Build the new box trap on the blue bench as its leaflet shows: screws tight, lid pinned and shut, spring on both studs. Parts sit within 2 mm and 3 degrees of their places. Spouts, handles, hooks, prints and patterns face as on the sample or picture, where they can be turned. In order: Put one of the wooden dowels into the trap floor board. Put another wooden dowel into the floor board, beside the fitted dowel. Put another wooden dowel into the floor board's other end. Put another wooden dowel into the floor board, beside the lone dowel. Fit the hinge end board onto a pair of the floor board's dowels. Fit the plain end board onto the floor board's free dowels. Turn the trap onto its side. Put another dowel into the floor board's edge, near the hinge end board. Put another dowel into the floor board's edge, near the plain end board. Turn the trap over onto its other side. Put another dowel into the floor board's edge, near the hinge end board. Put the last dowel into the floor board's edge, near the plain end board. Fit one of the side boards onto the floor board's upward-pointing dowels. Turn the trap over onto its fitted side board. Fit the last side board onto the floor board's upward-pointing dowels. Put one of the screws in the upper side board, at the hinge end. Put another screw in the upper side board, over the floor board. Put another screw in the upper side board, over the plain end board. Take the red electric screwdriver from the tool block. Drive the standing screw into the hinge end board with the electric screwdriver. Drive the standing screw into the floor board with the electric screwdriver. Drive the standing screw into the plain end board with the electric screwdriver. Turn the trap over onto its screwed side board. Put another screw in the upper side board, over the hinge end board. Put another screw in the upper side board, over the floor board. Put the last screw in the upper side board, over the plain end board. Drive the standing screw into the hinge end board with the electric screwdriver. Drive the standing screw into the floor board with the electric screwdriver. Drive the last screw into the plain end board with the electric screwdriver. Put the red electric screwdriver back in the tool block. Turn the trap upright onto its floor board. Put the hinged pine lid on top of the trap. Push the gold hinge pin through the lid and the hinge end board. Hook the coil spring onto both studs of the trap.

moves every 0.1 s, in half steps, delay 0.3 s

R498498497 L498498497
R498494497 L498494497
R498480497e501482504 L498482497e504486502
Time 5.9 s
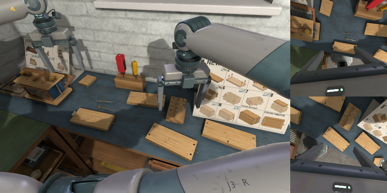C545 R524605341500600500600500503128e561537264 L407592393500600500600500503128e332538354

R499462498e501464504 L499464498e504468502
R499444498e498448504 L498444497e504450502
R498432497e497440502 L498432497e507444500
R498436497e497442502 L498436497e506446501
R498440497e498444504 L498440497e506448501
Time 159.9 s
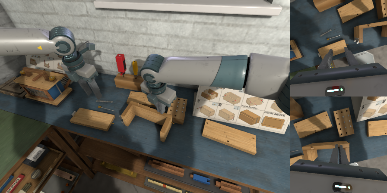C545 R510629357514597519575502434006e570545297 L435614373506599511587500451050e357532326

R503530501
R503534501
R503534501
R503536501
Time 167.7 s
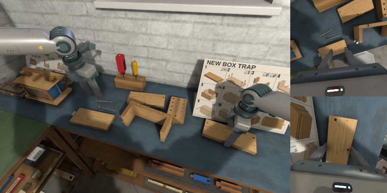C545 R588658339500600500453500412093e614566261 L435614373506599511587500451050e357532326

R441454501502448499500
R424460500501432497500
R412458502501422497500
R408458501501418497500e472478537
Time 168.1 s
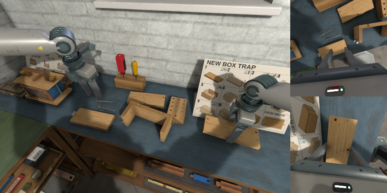C545 R586648339500600501461501408093e614560260 L435614373506599511587500451050e356533326

R406458502501416497500e469478540
R406458502501416497500e467478541
R406458502501416496500e463476542
R405456500501416496500
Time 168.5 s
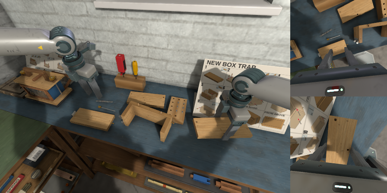C545 R572641340501600502502502400093e611557264 L435614373506599511587500451050e357533326

R407456500501416496500
R405458500501416496500
R406458502501416496500
R406460502500416494500e448478547
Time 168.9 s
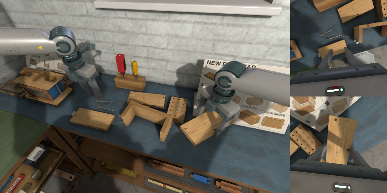C545 R557635340502600503550502413093e606553271 L435614373506599511587500451050e357532326

R406464502500418494500e448478545
R403470501500418494500e444482546
R403480499500418494500e440490548
R401486500500416494500e436494549
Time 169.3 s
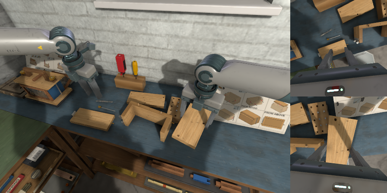C545 R541628341503600505585500447093e599549278 L435614373506599511587500451050e357532326

R401490501500416494500e431498551
R399494502500416494500e428500549
R399496502500416494500e425502548
R399498500499416492500e422500545
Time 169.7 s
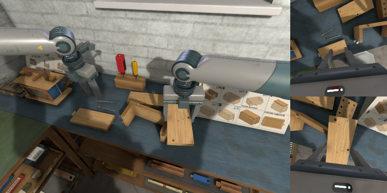C545 R524624341504600506600496493093e589546286 L435614373506599511587500451050e357532326

R401496500499416492500
R401496501499418492500
R408496501499424492500
R416496501499432492500
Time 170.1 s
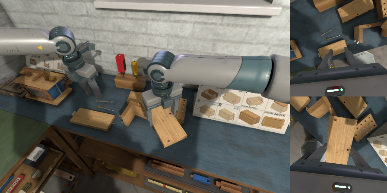C545 R509624342505600508593493536093e577546294 L435614373506599511587500451050e357532326

R436498498498446494500
R457498498499462496500
R478498497
hold
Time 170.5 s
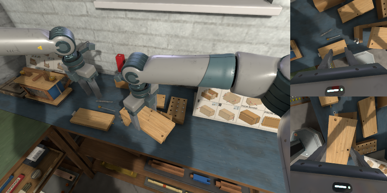C545 R491624343506599510563488577093e563546300 L435614373506599511587500451050e357532326

hold
hold
hold
hold
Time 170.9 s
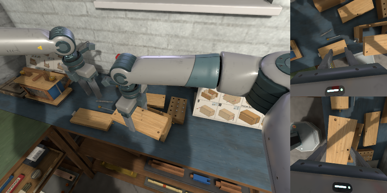C545 R485624343506599510549488587093e558547302 L435614373506599511587500451050e357532326

R503496497500498500500
hold
hold
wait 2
R510500509
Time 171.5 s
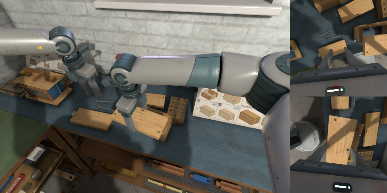C545 R485624343506599510548488587093e559547302 L435614373506599511587500451050e357532326

R517504526
R531508549e503510501
R539514565
R537520559
R527526542502502499500
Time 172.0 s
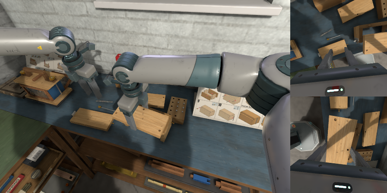C545 R487624346506599510548488587093e559547302 L435614373506599511587500451050e357532326

R516524522
R507522508
R503516501
R502514499
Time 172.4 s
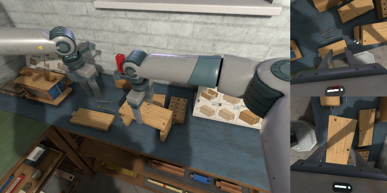C545 R492629355506599510548489587093e559550302 L435614373506599511587500451050e357532326

hold
hold
hold
R503508497
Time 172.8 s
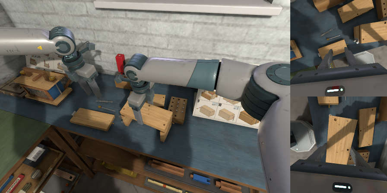C545 R493632356506599510548488587093e559553303 L435614373506599511587500451050e357532326

R504514499
R504522499
R504524499498500501500
R504524499
hold
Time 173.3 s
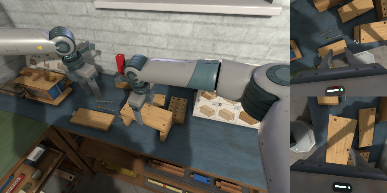C545 R493632356506599511548487587093e559553303 L435614373506599511587500451050e357532326

R504522499
hold
hold
R504528499
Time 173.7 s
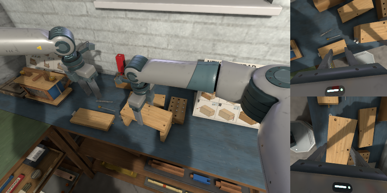C545 R493633356506599511548488587093e559554303 L435614372506599511587500451050e357532326

R504534501
R504542501
R504544501
R504544501
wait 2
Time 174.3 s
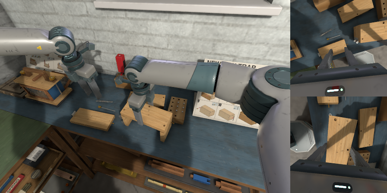C545 R493633356506599511548488587093e559555303 L435614372506599511587500451050e357532326

R504532501
R504520499
R503508497500500500500
R503500497e498494501
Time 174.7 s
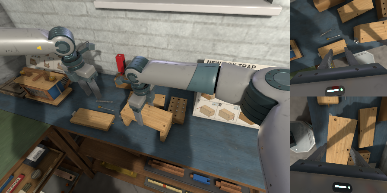C545 R493634356506599511548488587093e559555303 L435614372506599511587500451050e357532326

R503498497
R503498497502500499516
hold
R501498496
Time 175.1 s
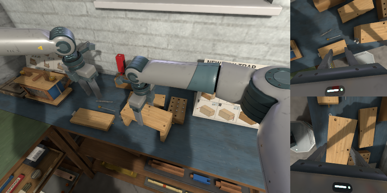C545 R493634356506599510548488587093e559555303 L435614373506599511587500451050e357532326

hold
hold
hold
R499484496
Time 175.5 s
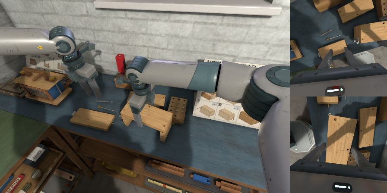C545 R493634356506599511548487587109e560554302 L435614373506599511587500451050e357532326

R498468494
R497452492500502500500
R500450487502506499500
R506460481508518499500
R511476471515532499500
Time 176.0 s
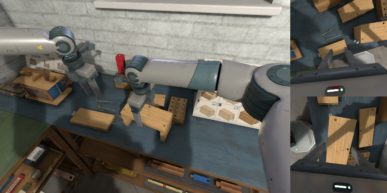C545 R493632356506599511548487587109e560553302 L435614373506599511587500451050e357532326

R518490460523550499500e523472486
R523496450527564499460
R527496442534572501460
R528498440537576504460
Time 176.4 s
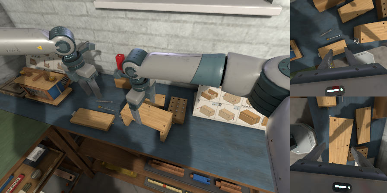C545 R493625354508599514556484582109e561548301 L435614373506599511587500451050e357532326

R528500440540576508481
R527506442540574512500
R525512447543572515500
R523520450544572519500
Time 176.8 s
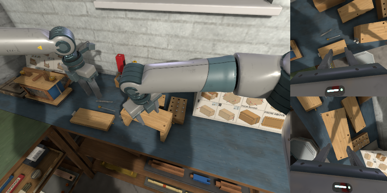C545 R497624345516595528582472550056e565543298 L435614373506599511587500451050e357532326

R522530453547570520500
R521536455547568522500e487552517
R518536460546562525500e480560517
R518534465544556523500e474548517
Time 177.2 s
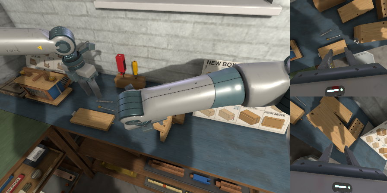C545 R502626337524587543596472505050e567544298 L435614373506599511587500451050e357532326

R514526472534542518500e473528513
R510518480523528513500e478510510
R506510487513516508500e485500505
Re494500502
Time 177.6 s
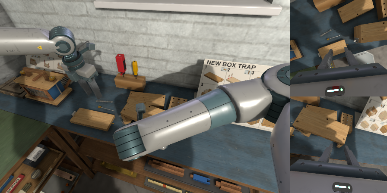C545 R505633330531578555593489464050e564553301 L435614373506599511587500451050e357532326

hold
hold
hold
R504510505
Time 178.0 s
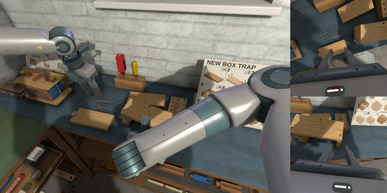C545 R506635328533573559587499451050e561554302 L435614373506599511587500451050e357532326

R510524516
R518540528
R525550538
R529556543
R529558543e519532494
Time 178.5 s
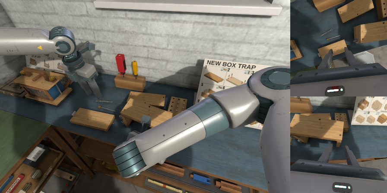C545 R506637329534574559587499451050e561555302 L435614373506599511587500451050e357532326

R525550538
R519540532
R512524517
hold
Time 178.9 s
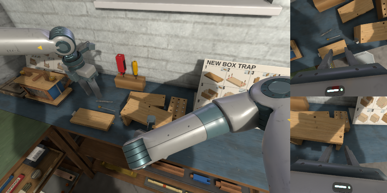C545 R511646336534574559587499451050e565561301 L435614373506599511587500451050e357532326

R503500501500500500500
R502498499500500500460
R499498498500500500460
R501498497500500500460
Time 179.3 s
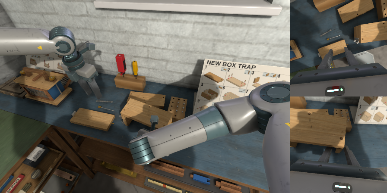C545 R513651340534574559587499451050e566564301 L435614373506599511587500451050e357532326

R501498497500500500481
hold
hold
hold
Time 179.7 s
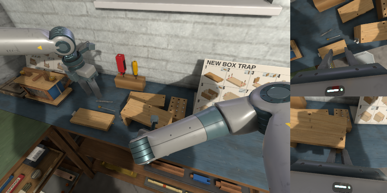C545 R513651340533574559587499451019e566564301 L435614373506599511587500451050e357532326

hold
R501484497
R501468497
R502448499499500503500
R500434506497500511500e530452483
R503432514486502526500e561448467
R504436524473504539500e581454454
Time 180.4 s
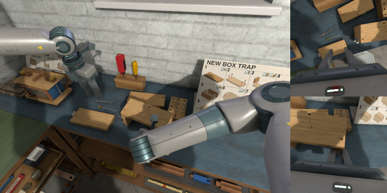C545 R513650340534574557587498451019e566563301 L435614373506599511587500451050e357532326

R508444535461508553500e595470443
R507448546455510561500
R509454558450512565500
R509464564450514563500
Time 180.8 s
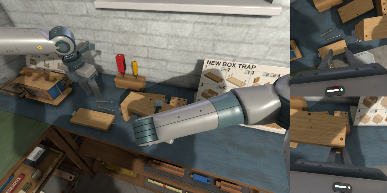C545 R513641342527583549587501451019e574554297 L435614373506599511587500451050e357532326

R510476560448514560500
R506486549451514554500
R498490520451512550500
R487490487451510548500
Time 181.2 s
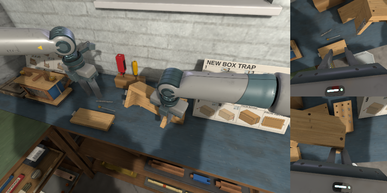C545 R515635349502597522583511445019e585554290 L435614373506599511587500451050e357532326

R476490447446510546500
R468492418439508546500
R464500406437508544500e491578499
R467508408438506542500e489580497
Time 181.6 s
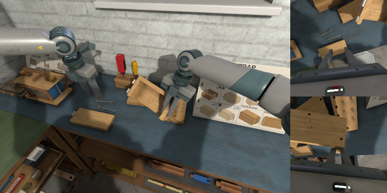C545 R515633356470594487573514433019e582565292 L435614373506599511587500451050e356532326

R473516427450504534500
R482524445463502523500
R489532468481502513500
R494540483
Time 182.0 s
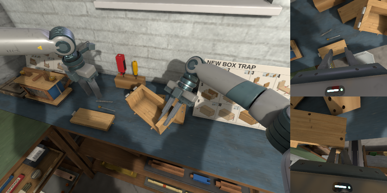C545 R509633342447573457567505426019e580577293 L435614373506599511587500451050e356532326

R497536492
R501528496503500503500
R501514497
hold
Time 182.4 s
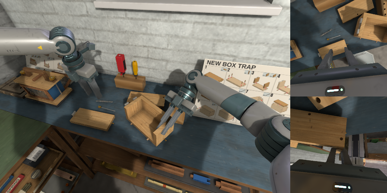C545 R507639335440559446566498425019e578586292 L435614373506599511587500451050e356532326

hold
hold
R501506497499500498532
hold
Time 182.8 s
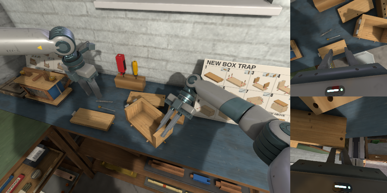C545 R507642335439558447566500425019e578589292 L435614373506599511587500451050e356532326

hold
hold
hold
hold
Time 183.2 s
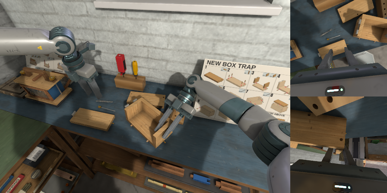C545 R507643335439558446566499425051e578589292 L435614373506599511587500451050e357532326

R510488505
R520480515
R534466526
R543458534
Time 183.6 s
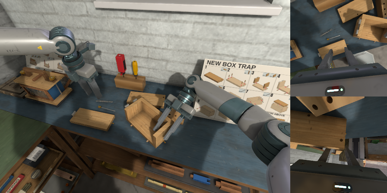C545 R507643335439559446566499425051e578589292 L435614373506599511587500451050e357532326

R551450538
R548450537503498501500
R536460526509494501500
R520474515520488502500
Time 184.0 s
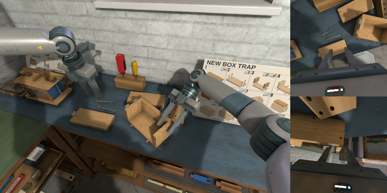C545 R511639339439559446566499425051e576587294 L435614373506599511587500451050e357532326

R504484501535476503500e512474498
R494492489548466505500e532472487
R490494484558456504500e540466482
R486494484563448504500
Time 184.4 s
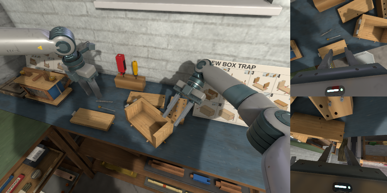C545 R518632345441561448569505428051e573582296 L435614373506599511587500451050e357532326

R485492482564444502500
R484492484561440501500
R486492484558438497500
R484492484556434496500
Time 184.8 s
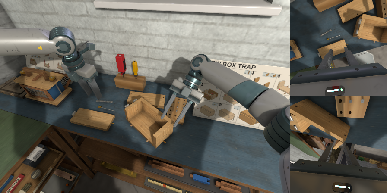C545 R516631343452576457584526453051e580576293 L435614373506599511587500451050e356532326

R487490485552432493500
R486490484549430490500
R486490484546430487500e497468503
R486488484543428483500e492466507
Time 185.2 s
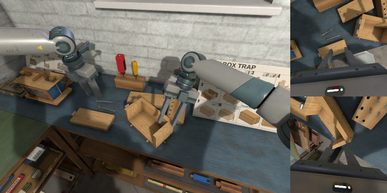C545 R513630341467590470594534497051e584572291 L435614373506599511587500451050e356532326

R487488485538428481500e488464508
R487490485535426478500e479466513
R487490485532426475500
R486492484528424471500
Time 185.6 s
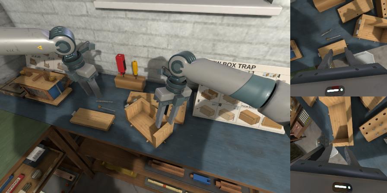C545 R511628338484598486588521544051e585567291 L435614373506599511587500451050e357532326

R486492484525426468500
R486494484523426467500
R486494484520426464500
R486496484516426461500
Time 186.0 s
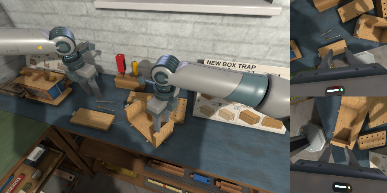C545 R508627336502600501562498579051e581561293 L435614373506599511587500451050e357532326

R486494484513428456500e441460526
R486496484509428453500e433460527
R486498484504430450500e425460527
R487502485502432449500e422468526
